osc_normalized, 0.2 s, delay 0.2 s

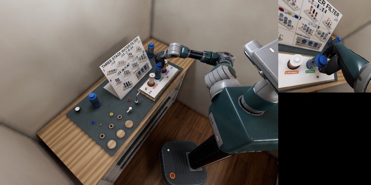R 244 -558 186, -1 1 -100, 45 -89 -1, 46, tips 15 16 125, 21 77 125, 4 77 125, -13 78 121, -28 80 109. Base. Camera 429 215 954, -2 -57 -82, -100 5 0

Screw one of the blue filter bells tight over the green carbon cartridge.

[0.000, 0.001, 0.000, -0.003, -0.013, 0.514, 0.03, 0.000, 0.000, 0.000, 0.000, 0.000, 0.000, 0.000, 0.000, 0.000, 0.000, 0.000, 0.000, 0.000, 0.000, 0.000, 0.000, 0.000, 0.000]
